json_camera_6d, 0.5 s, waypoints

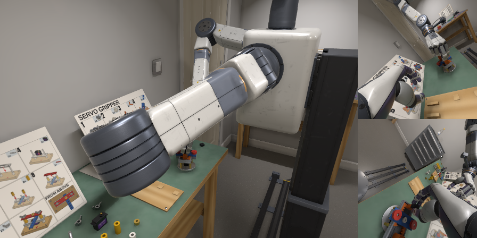R 28 126 953, -24 88 42, -22 37 -90, 5, tips 14 37 124, 24 56 125, 6 58 124, -10 43 56, -22 42 51. L -140 120 824, 10 68 72, -21 72 -66, 30, tips 15 -24 125, 23 -69 126, 6 -69 125, -10 -41 66, -21 -39 60. Base. Camera 596, -1 -92 -39
{"right": {"position": [0.028, 0.126, 0.953], "rotation": [0.945, 0.309, -0.104, -0.221, 0.372, -0.902], "gripper": 0.005, "thumb": [0.014, 0.037, 0.124], "index": [0.024, 0.056, 0.125], "middle": [0.006, 0.058, 0.124], "ring": [-0.010, 0.043, 0.056], "little": [-0.022, 0.042, 0.051]}, "left": {"position": [-0.140, 0.120, 0.824], "rotation": [0.972, 0.087, -0.219, -0.213, 0.723, -0.657], "gripper": 0.030, "thumb": [0.015, -0.024, 0.125], "index": [0.023, -0.069, 0.126], "middle": [0.006, -0.069, 0.125], "ring": [-0.010, -0.041, 0.066], "little": [-0.021, -0.039, 0.060]}, "base": [0.000, 0.000, 0.000]}

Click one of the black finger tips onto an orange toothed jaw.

{"right": {"position": [0.027, 0.130, 0.951], "rotation": [0.945, 0.309, -0.103, -0.220, 0.372, -0.902], "gripper": 0.000, "thumb": [0.018, 0.063, 0.113], "index": [0.021, 0.044, 0.121], "middle": [0.005, 0.045, 0.119], "ring": [-0.010, 0.042, 0.056], "little": [-0.021, 0.041, 0.051]}, "left": {"position": [-0.140, 0.120, 0.824], "rotation": [0.972, 0.087, -0.219, -0.212, 0.723, -0.657], "gripper": 0.030, "thumb": [0.015, -0.024, 0.124], "index": [0.023, -0.069, 0.126], "middle": [0.007, -0.069, 0.125], "ring": [-0.010, -0.040, 0.066], "little": [-0.021, -0.039, 0.059]}, "base": [0.000, 0.000, 0.000]}
